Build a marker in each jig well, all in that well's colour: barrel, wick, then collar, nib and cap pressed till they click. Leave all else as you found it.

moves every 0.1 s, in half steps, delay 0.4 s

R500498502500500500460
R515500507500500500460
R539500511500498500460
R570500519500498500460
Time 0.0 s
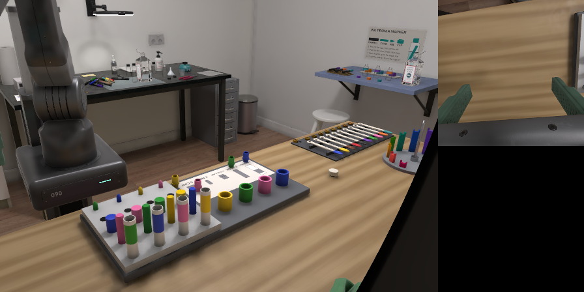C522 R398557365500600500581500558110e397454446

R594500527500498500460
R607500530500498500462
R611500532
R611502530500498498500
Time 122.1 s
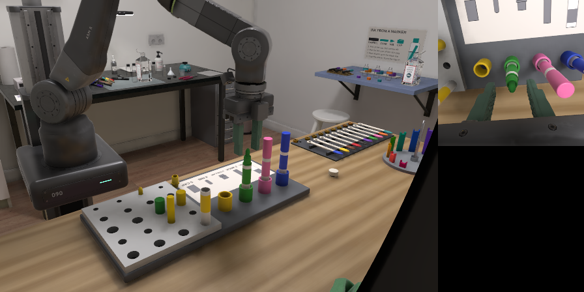C522 R515575431500600500578500563042e445465464

R403510459
R398522458
R398532458
R403538459
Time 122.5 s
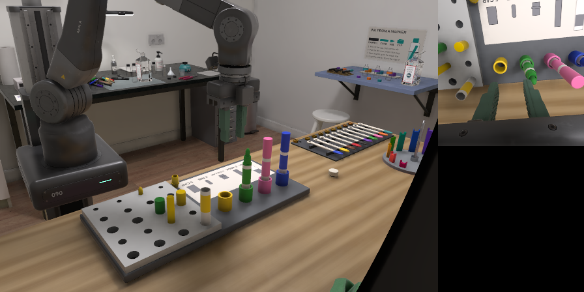C522 R504566426500600500578500563033e435460464

R413546463
R425554468
R444566476
R461574483
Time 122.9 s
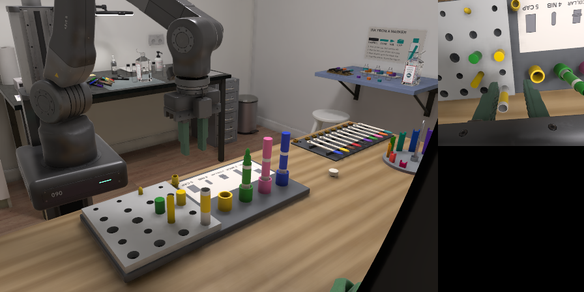C522 R485570418500600500578500563033e425456462

R477580492
R490580497
R496564500
R498540500
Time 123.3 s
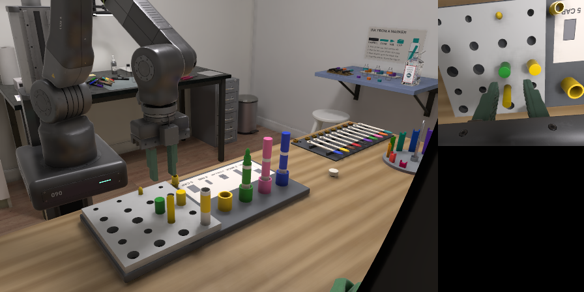C522 R468584411500600500578500563033e424457457

R498518502
hold
hold
hold
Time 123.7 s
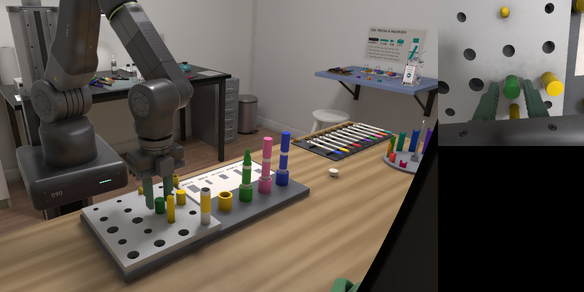C522 R466599410500600500578500563033e434463449

hold
hold
R500500500
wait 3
R498498500500500500478
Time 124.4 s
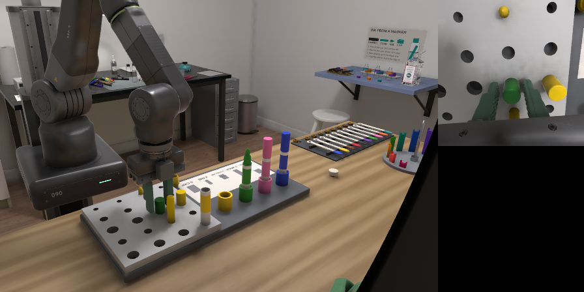C522 R466601410500600500578500563033e436464448

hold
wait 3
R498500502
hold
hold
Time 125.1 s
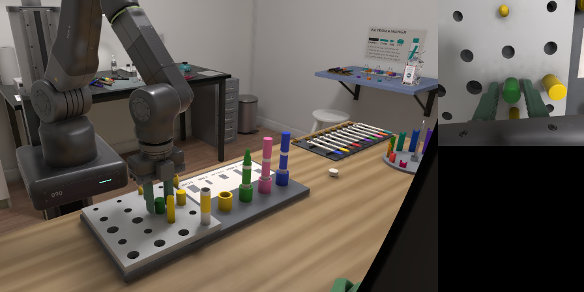C522 R467601410500600500578500563033e436464448

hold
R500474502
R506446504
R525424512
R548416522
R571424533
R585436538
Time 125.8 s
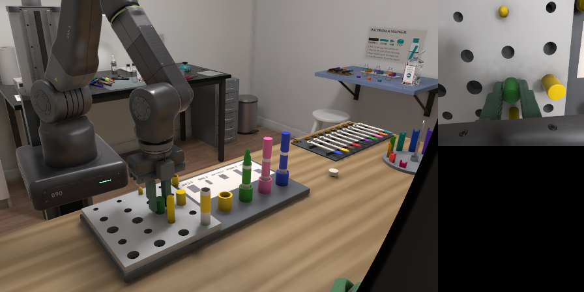C522 R467599410500600500578500563021e435463449

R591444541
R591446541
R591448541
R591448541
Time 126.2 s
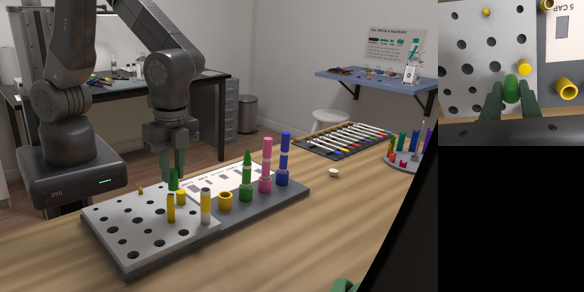C522 R474584413500600500578500563022e428458457

R587452537
R577460534
R556482524
R533504515
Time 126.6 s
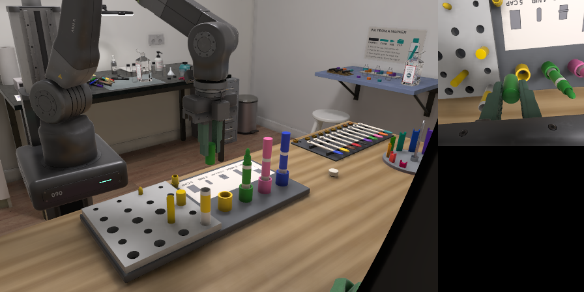C522 R497571423499600500578501563021e432459462

R515508507
hold
hold
hold
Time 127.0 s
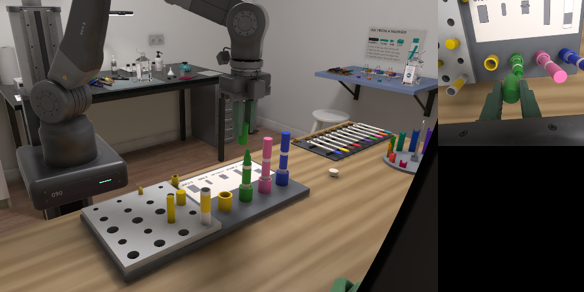C522 R512563429499600500578501563021e439462465

hold
R496500500
hold
R496498500
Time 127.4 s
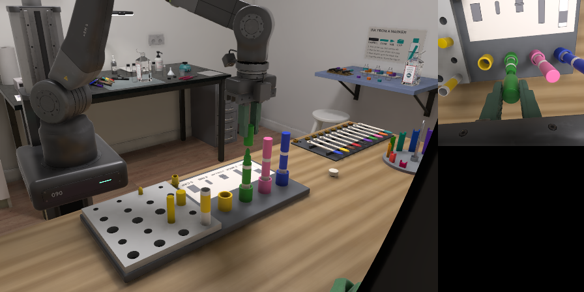C522 R516565431500600500578500563021e441463465

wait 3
R496512500
R496524500
R498528500
R498526500
R496524500
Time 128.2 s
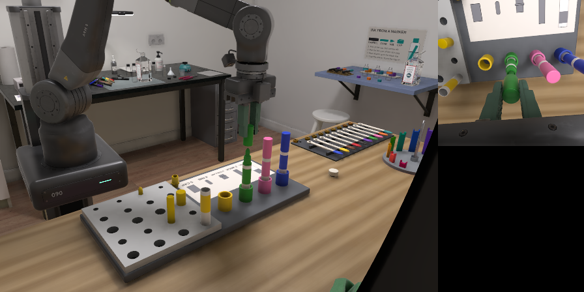C522 R515565431500600500578500563021e441463465

R498520500
R498518500
R498520500
R496522500
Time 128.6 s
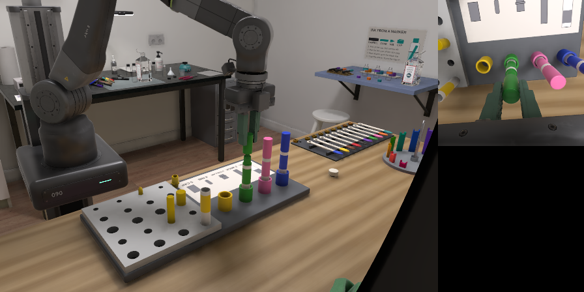C522 R515570431500600500578500563021e443464464

R496522500
R496526500
R496532500
R496532500
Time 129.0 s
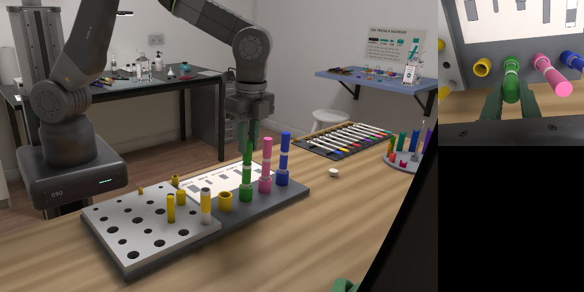C522 R515575431500600500578500563021e445466464

hold
hold
R496516500
R496502500502500502533
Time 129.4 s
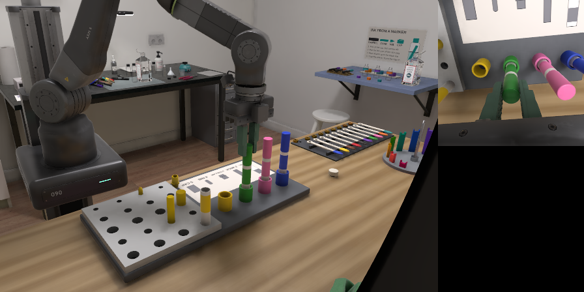C522 R515576431501600499578500563021e446466464

R498498500
hold
hold
hold
hold
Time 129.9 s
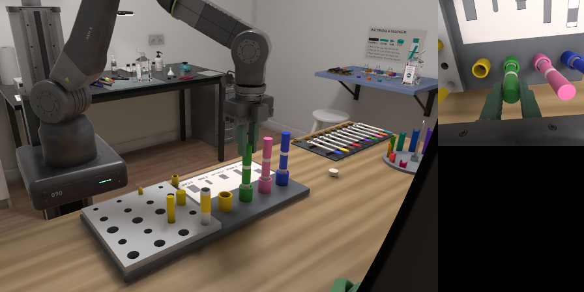C522 R515576431500600500578500563021e446466464

hold
hold
R496472500
R496446498500500500479
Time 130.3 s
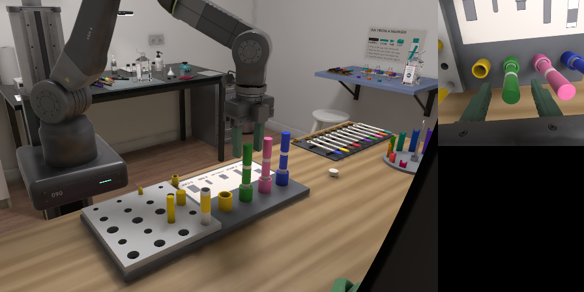C522 R515576431500600500578500563054e446466464

R487430487
R478430474
R464446455
R453466439
R442490424
R435510417
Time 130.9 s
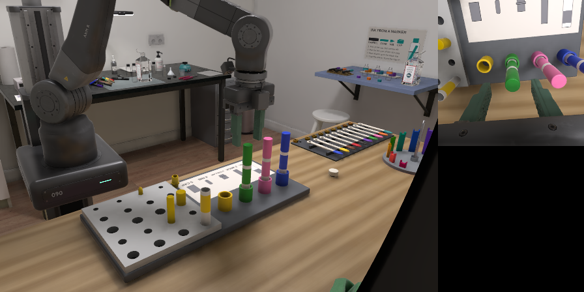C522 R515569430500600500578500563054e441463464

R438530421
R447546432498500500500
R460564449
R471576464
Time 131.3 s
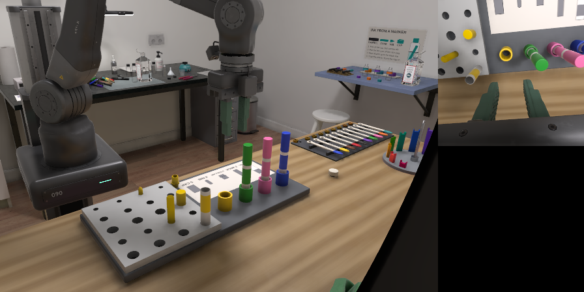C522 R507559419500600501578500563033e434460460

R483584481
R491582493
R498566500
R498544502
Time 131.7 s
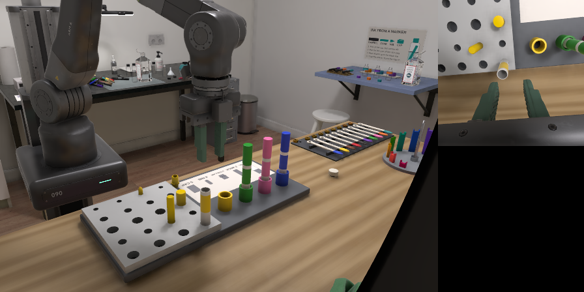C522 R494569402500600500578500563033e434462453

R498520502
hold
hold
hold
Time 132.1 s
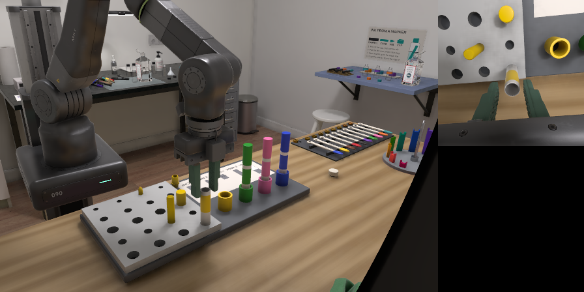C522 R492586400500600500578500563033e441467447

R498498500500500500485
hold
hold
hold
hold
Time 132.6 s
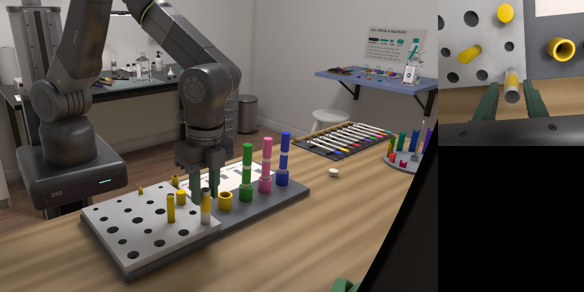C522 R492589400500600500578500563033e442468447

hold
R498498502500500500496
hold
R498498500
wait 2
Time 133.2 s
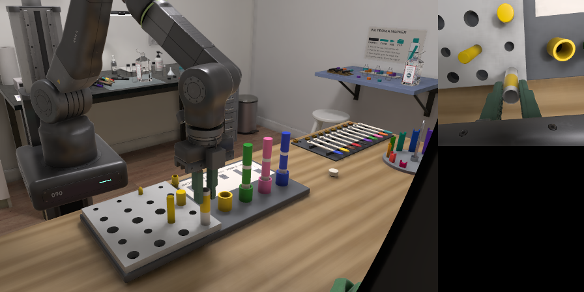C522 R492589400500600500578500563021e442468447

R498488502
R498474502500502498500
R498460504500516498500
R501454508500530500500
R507454517500538500500
R514460527500540500500
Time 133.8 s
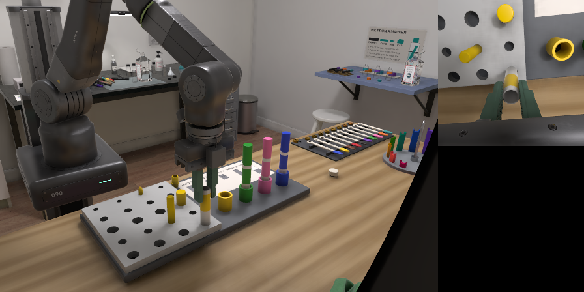C522 R492587400500600500578500563021e442468447

R517470541500538500500
R522478550500538500500
R524486554500538500500
R526492552500538500500
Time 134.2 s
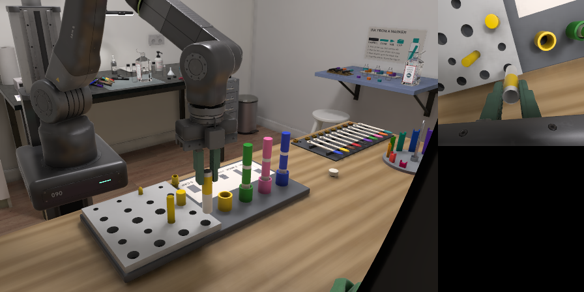C522 R493579402500600500588500547021e438464450

R522500546502538500500
R517506539502540500500
R510514525500540500500
R505518514500536498500
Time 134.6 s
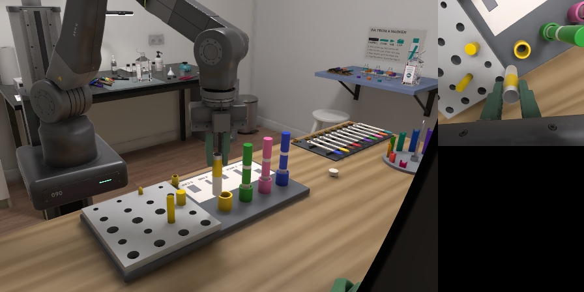C522 R499574413500600500599500516021e437462456

R500512504500522498500
hold
hold
R496504500
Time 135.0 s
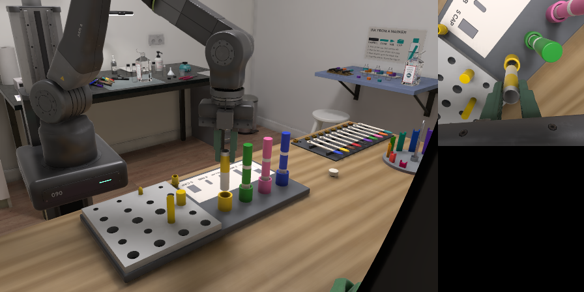C522 R502576420499600500600501490021e439463459

R496512500
R498518500
R498520500
R498532502
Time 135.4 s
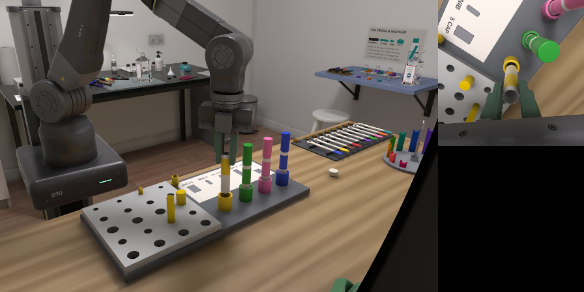C522 R503578420500600500598500481021e440463459

R498542502
R498536500
R496520500500500500533
R496506500
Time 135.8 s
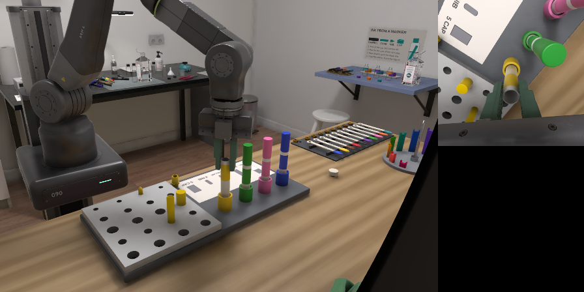C522 R503582420500600500598500481021e442464459

R498500500
hold
hold
hold
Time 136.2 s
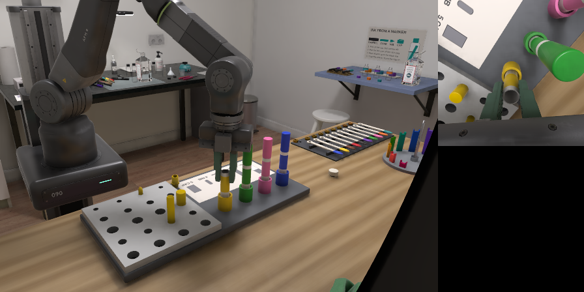C522 R503589420500600500598500481021e446467457

hold
hold
hold
R498482500
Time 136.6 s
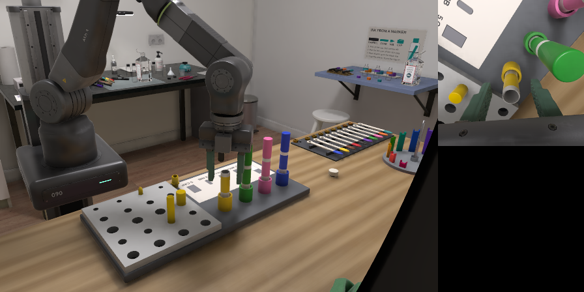C522 R503589420500600500598500481054e446467457

R496466500500498500500
R492454497500484500500
R483450491500470500474
R471458482500462500500
R456470471500460500500
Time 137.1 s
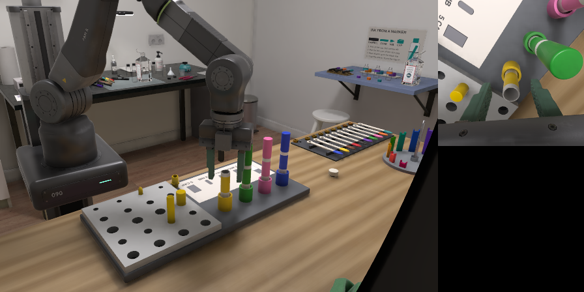C522 R503587420500600500598500481054e445467457

R441486462500462500500
R432498455500462500500
R430506453500462500500
R432514453500462500500
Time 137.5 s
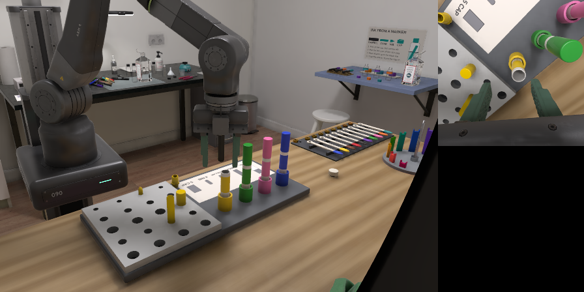C522 R498578417500600500600500504043e439463458

R439522459500462500500
R447530464500460500500
R462538475498460500500
R475542486498464500500
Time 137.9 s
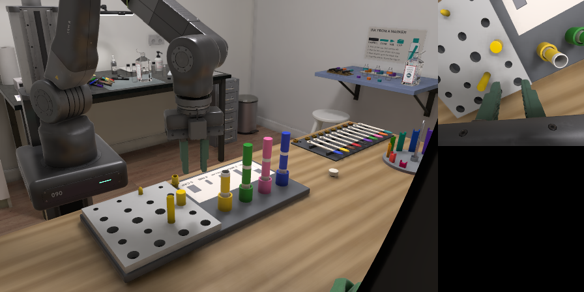C522 R485578408500600500595500532028e432460455

R488534495498478500500
R496524498
R498512500
hold
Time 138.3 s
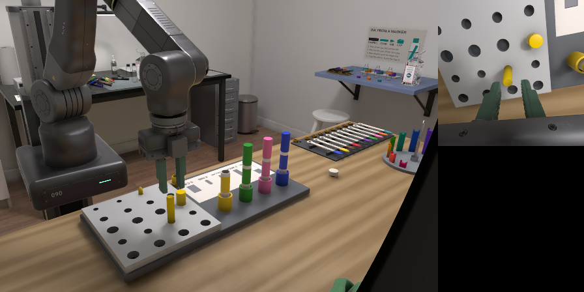C522 R475585401500600500582500558028e430461450

R498498502500500500500
hold
hold
hold
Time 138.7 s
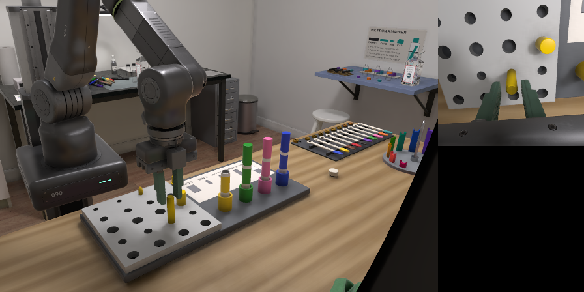C522 R474590400500600500578500563028e433463448

hold
R500498500
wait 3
R498500502500500500485
hold
hold
R498498500
hold
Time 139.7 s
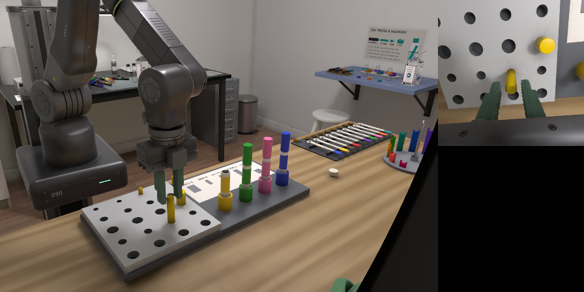C522 R474590400500600500578500563028e433463448

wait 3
R500474502
R502448504
R515426515
R534418525
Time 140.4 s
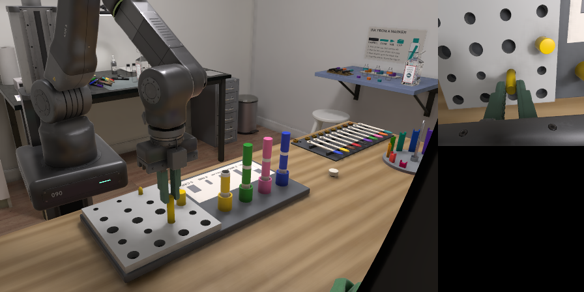C522 R474590400500600500578500563014e433463448

R553420540
R566428549
R572436553
R572442553
